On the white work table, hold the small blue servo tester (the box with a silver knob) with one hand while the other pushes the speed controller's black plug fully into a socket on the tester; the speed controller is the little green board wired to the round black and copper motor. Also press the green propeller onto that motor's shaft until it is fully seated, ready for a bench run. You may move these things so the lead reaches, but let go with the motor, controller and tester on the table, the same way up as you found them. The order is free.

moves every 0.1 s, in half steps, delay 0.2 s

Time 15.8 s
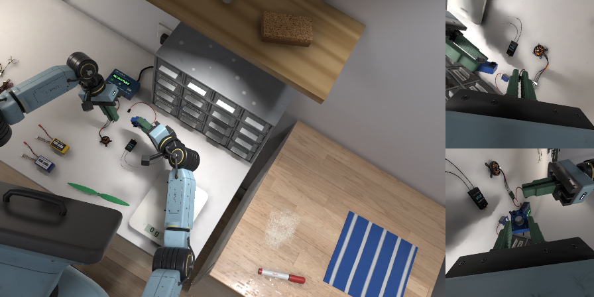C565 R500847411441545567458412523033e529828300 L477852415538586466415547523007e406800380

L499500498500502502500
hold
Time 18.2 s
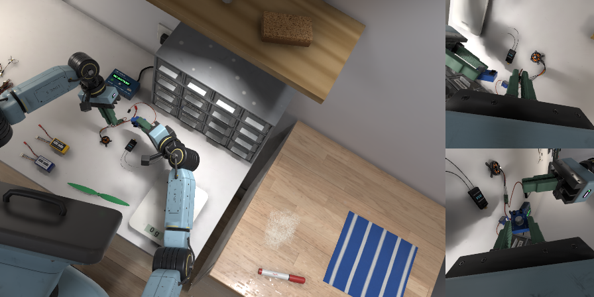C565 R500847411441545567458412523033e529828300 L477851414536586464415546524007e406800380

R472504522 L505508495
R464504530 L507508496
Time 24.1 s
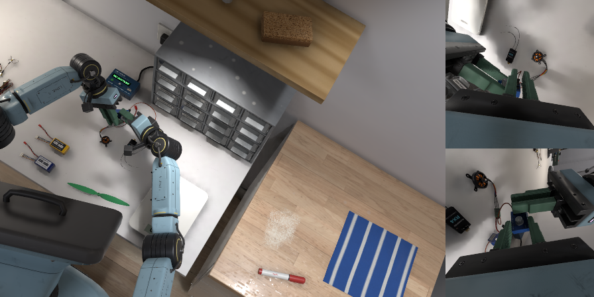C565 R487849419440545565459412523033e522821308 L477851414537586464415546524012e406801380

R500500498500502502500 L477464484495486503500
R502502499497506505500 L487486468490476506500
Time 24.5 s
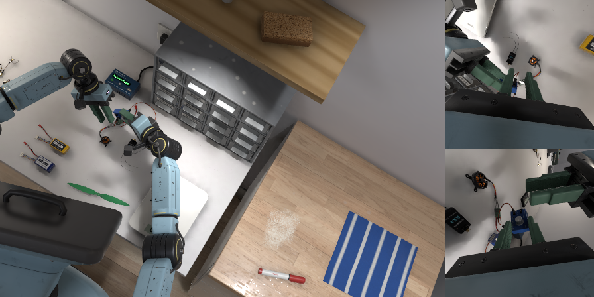C565 R487849418440545566461411525033e522822307 L473845410538586465412545514024e397799380

R504504491489516520500 L497506454486466507500
R506506491487518521500 L497506454486466507500
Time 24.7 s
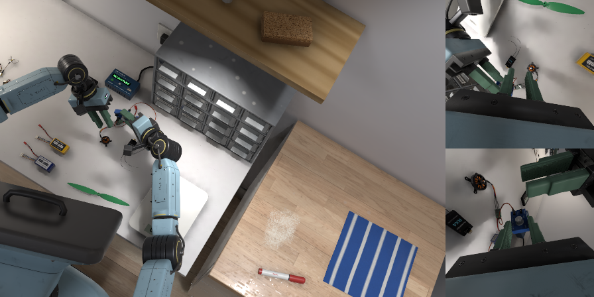C565 R487850418441543568469410531033e522824306 L472846404541585467409542496024e392801379

R508504492486520523500 L496504456488466507500
R506506491486522525500 L496506456488466507500
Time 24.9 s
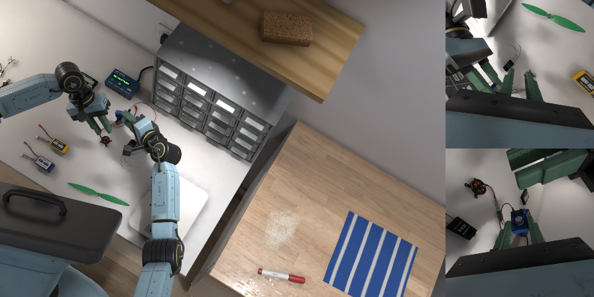C565 R488850417442543569477410536033e522826304 L472846400542585468409540486024e387802378

R506506491486522525500 L497506454486466507500
R506506491486520523500 L497506454486466507500
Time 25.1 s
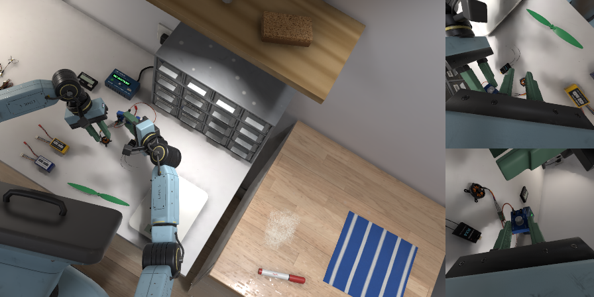C565 R489851416444541572491411544033e522829302 L472847394544585470412535470024e383802377

R506506491486520523500 L496506456486466507500
R507506489486520523500 L496506456486466507500
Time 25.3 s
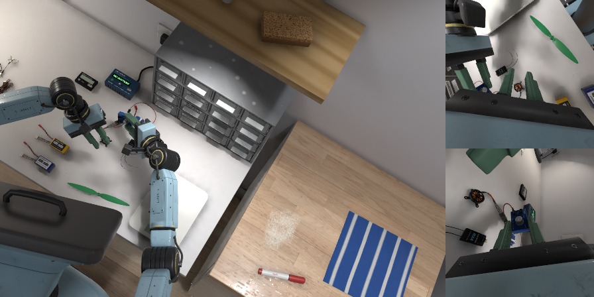C565 R489851415446540574500412548033e521831299 L472847391545584471414532460024e380803375

R507506489486520525500 L496506456488468507500
R506508491486520525500e480520483 L499506454488468507500
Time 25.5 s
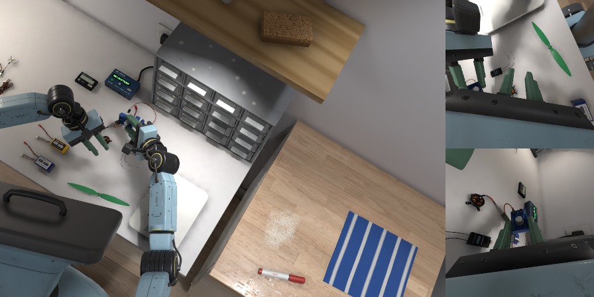C565 R490852414448539576511415552033e520833297 L471848386547584473419528448024e377803374

R506508491486520523500e477518484 L496506456486466507500
R506508491486522523500 L494506455486466507500
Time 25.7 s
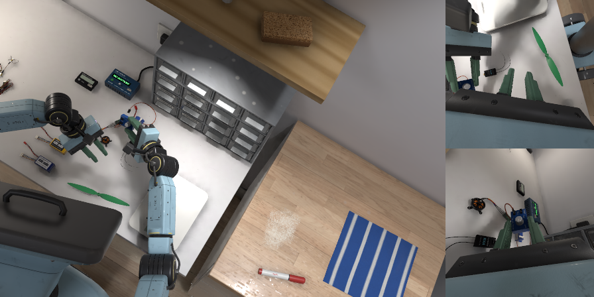C565 R491853413451539578526421556033e518835296 L471849380547585476428522435024e375804373

R506506491486522523500 L496504456488466507500
R507508489486520523500 L497506454486466507500
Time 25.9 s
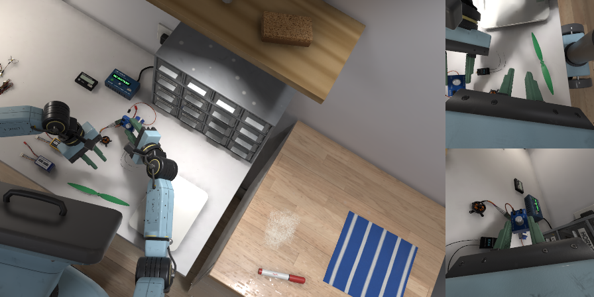C565 R492853412453539579535425557033e516837294 L471849376548585478434518427024e373804372

R508506492486518525500e493510488 L496506456486466507500
R506508491484518525500e502506490 L496506456486466507500
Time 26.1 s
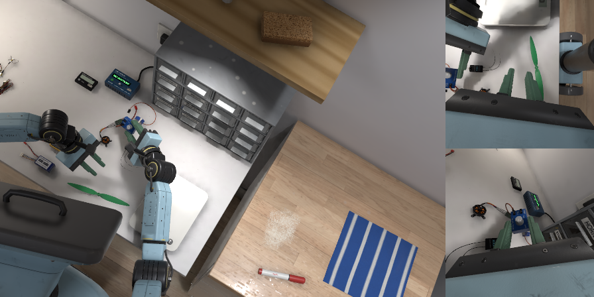C565 R493854411456539581548434558033e514839292 L471850370549585480446511417024e371804371

R508508492482514524500 L496508458488468507500
R510510492482512524500 L497514462488470507500
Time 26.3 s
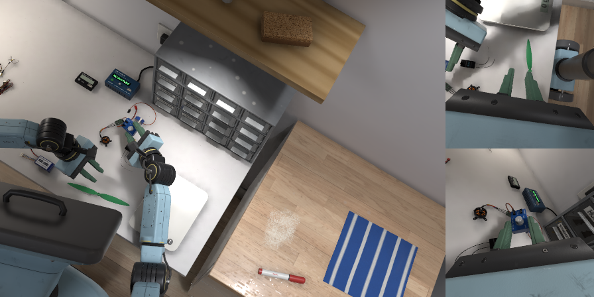C565 R493855410458540581556441558033e514840291 L470851367549586482454507411024e370805370

R510510494482508524500e508498502 L501530471490478506500
R511510497482506524500e521494505 L504542483495488503500
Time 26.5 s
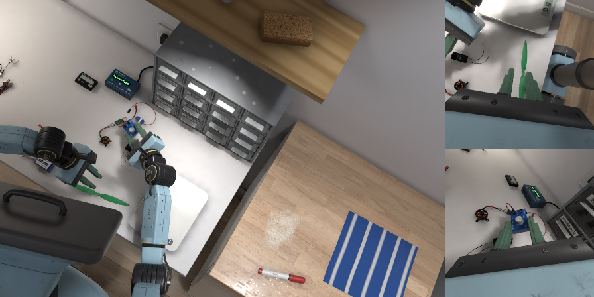C565 R494856409458542580563450559033e514840291 L470852363548586484465503407024e370806369

R515510497480504524500e524490512 L504542493
R513510497477500525500e517486516 L505530497
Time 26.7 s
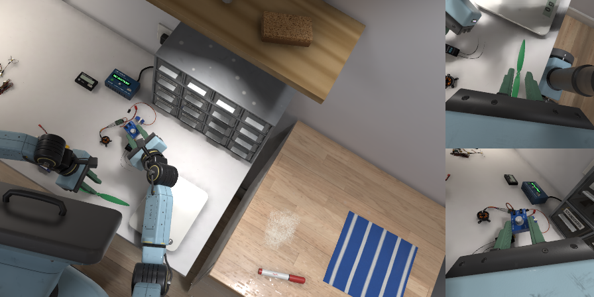C565 R496857409455544578570463561033e516839291 L470858360548587485470500405024e370809369

R513512497477498525500 L502516499500500500500
R515510497479496526500
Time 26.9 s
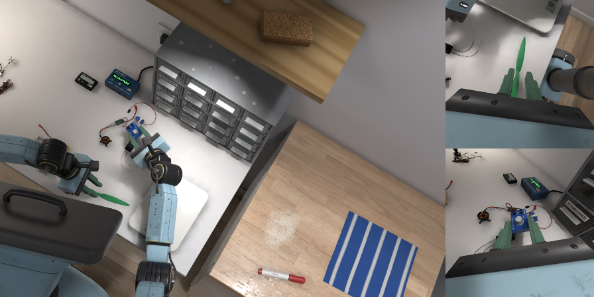C565 R497859408450546574573475564033e518838293 L471861360548587485470500405024e371810368

R513508497480496524500
R509506498483498519500
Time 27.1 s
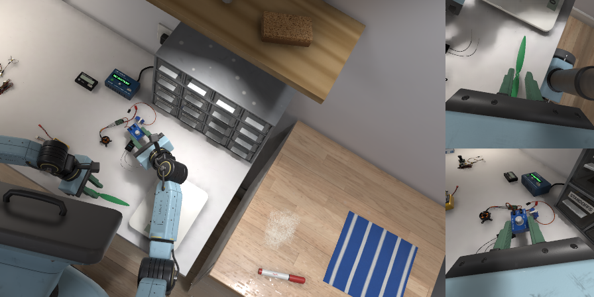C565 R498860408446547570574485566033e520836295 L471861360548587485470500405024e371811368

R506504499489498512500
R504504499494498509500
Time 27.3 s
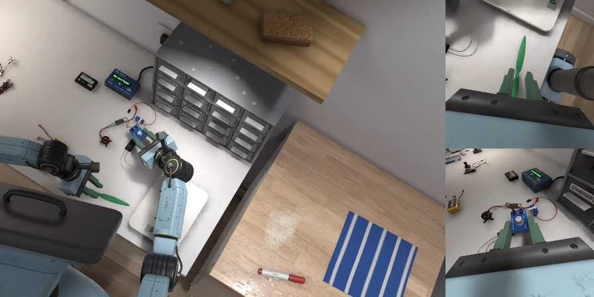C565 R500860408442547567574495567033e521833297 L471861360548587485470500405024e371811368

hold
hold
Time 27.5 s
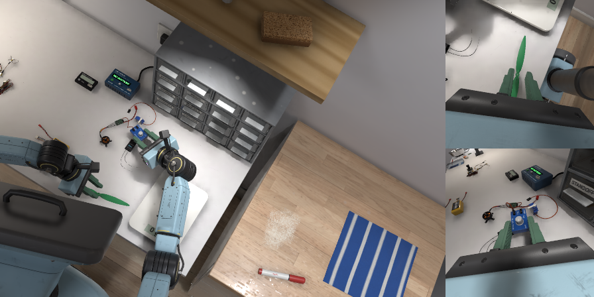C565 R500861408440547565573500568033e522832298 L471861360548587485470500405024e371811368

hold
R508500500 L502510500
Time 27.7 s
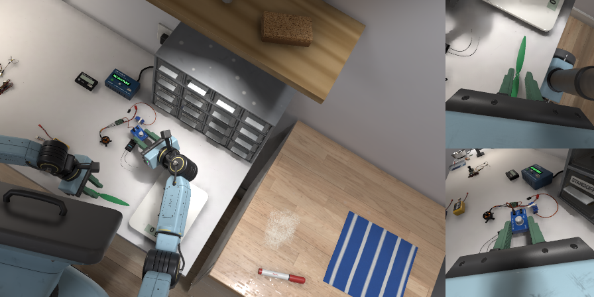C565 R500861408440547565573500568033e522832298 L471861360548587485470500405024e371811368

R516500500500498500500 L504520501
R524500504500496500500 L506530501500498500500
R523502508500494500500 L506532501
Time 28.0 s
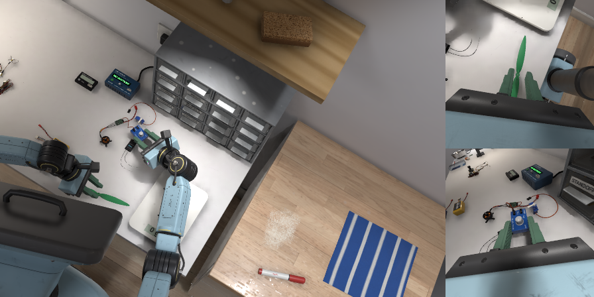C565 R501861408440547565573499568033e523832299 L471863360548587485470500405024e371812368

R520510509500494500500 L504528501
R515514508500496500500 L502520500
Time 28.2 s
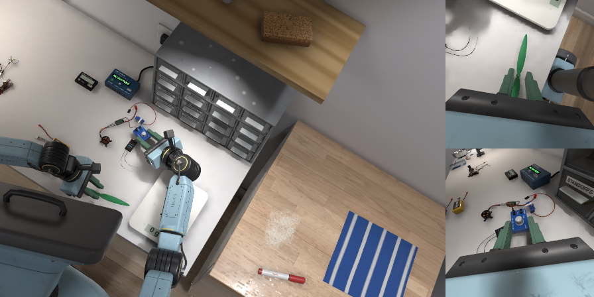C565 R504861408438547563571500570033e524829301 L472867360548587486470500404024e372813367

R507518504
R502520500 L500504500500500500476
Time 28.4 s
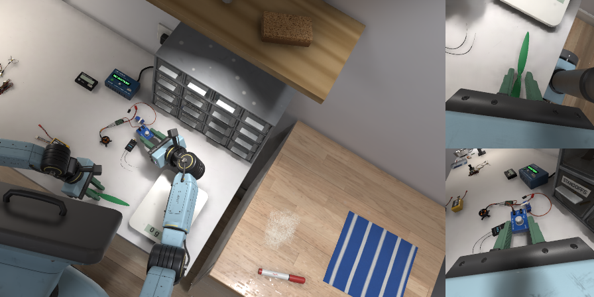C565 R506862409437547562570500571033e525826303 L472869360548587486470500404024e372814367

R500516500
R500512500
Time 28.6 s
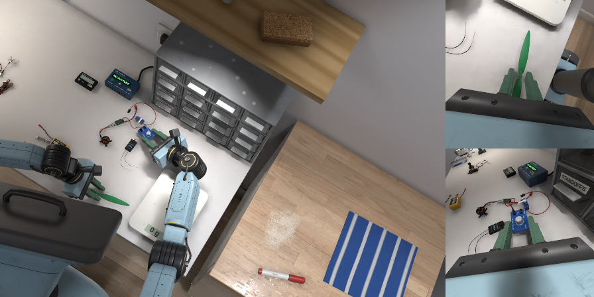C565 R506864409437547562570500571033e525826303 L472869360548587486470500404024e372814367

R501508502
hold
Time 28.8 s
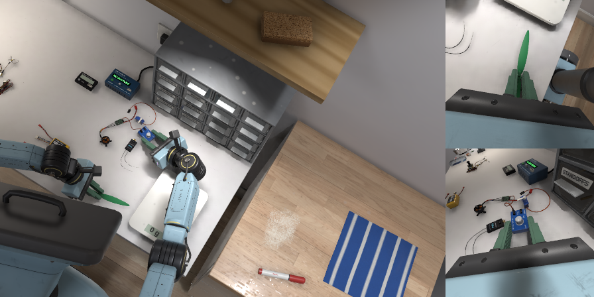C565 R506866409437547562570499571033e525825304 L472869360548587485470500404008e372814367

hold
L500496502
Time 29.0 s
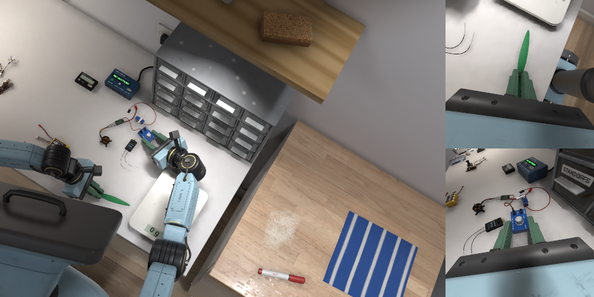C565 R506866409437547562570500571033e525825304 L472869360548587485470500404008e372814367

R500500500500498500514 L500484502
R500498500500498500512 L500462502
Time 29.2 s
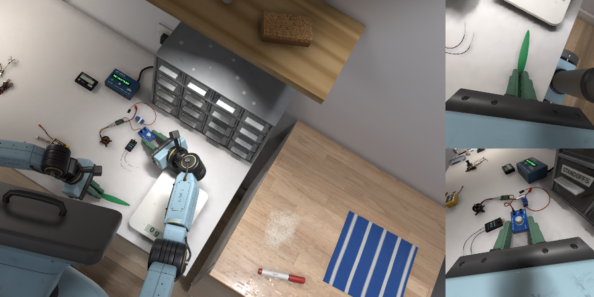C565 R506866410437547562570499571033e525825304 L472869360548587485470500404008e372814367

R500498500500500500500 L499450504
L499452522
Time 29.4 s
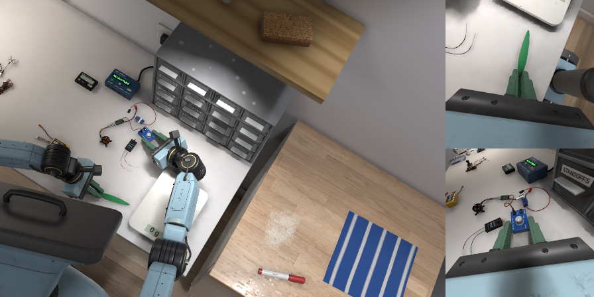C565 R507866409437547561569500572046e525824304 L472867360548587486470500404008e372813367

L499464545
L499480572
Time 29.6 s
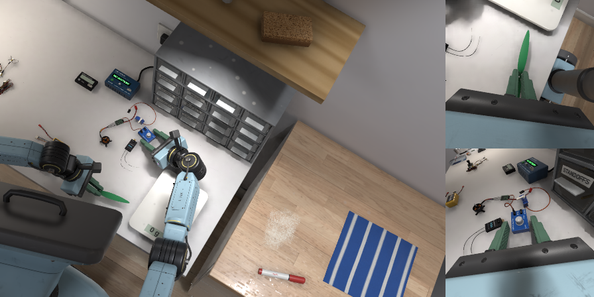C565 R506866409437547562570500572045e525825304 L472861361548587486471500404008e372810368

L501494589
R505492495 L501500597
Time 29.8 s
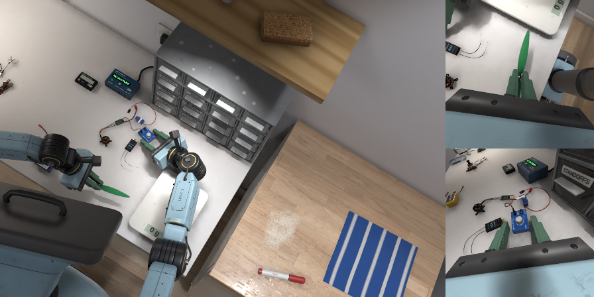C565 R506866410437547562570500572045e525825304 L472857367548587485471500404008e372808370

R511482488 L501500599
R519464480 L500502593502500500500
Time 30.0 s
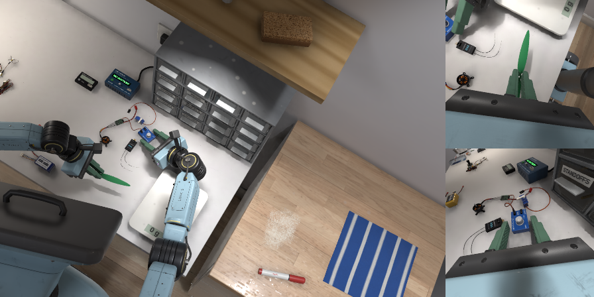C565 R507866409437547562570500572045e526825304 L472857377548586485471500404008e373807371

R524444477 L501506581
R522424479e516514477 L500514549
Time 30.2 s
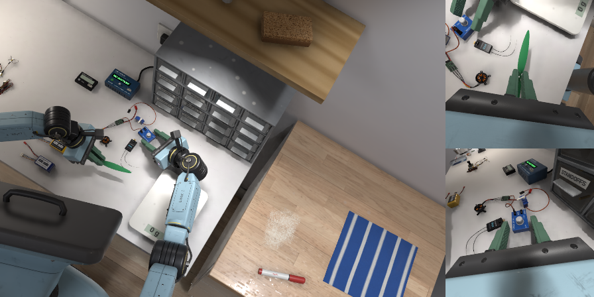C565 R509862407437547562570499572045e527828301 L471857390548586485470500404008e376807372

R516416483e513506489 L501518521
R511432488
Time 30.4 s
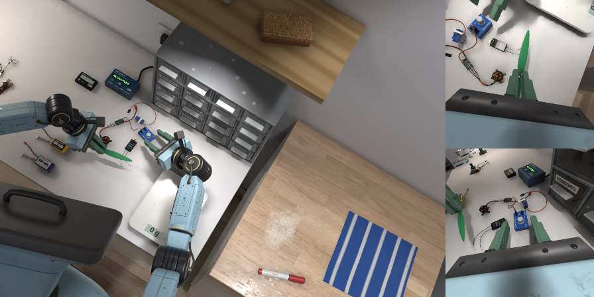C565 R511857405437547562570500572045e529830298 L471858396548586485470500405008e378807373

R506456493 L500504500
R503478497
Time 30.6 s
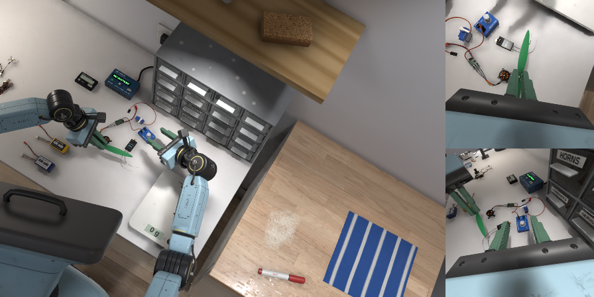C565 R512848404437547562570499572045e531830297 L471860397548586485470500404008e379808373

hold
hold
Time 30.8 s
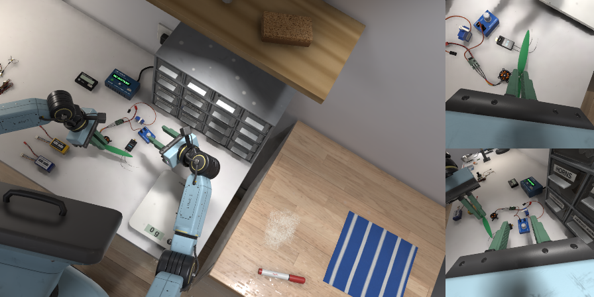C565 R513844403437547562570499572045e531830297 L471860397548586486470500404008e378808373

L501502504
L503502511
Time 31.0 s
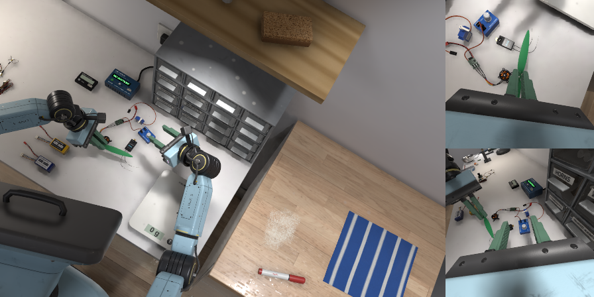C565 R513844403437547562570500572045e532830297 L471860397548586486471500404008e378808373

L505502522
L505504530
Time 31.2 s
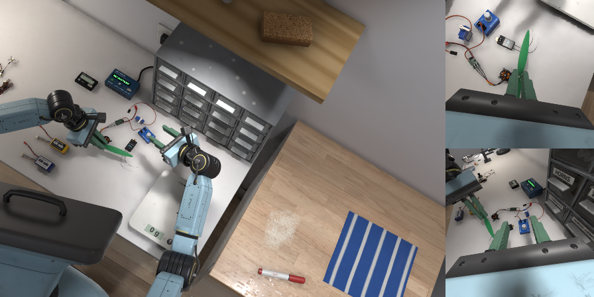C565 R513844403437547562570500572045e531830297 L471860398548586485471500404008e379808373

L505506530
L506506524
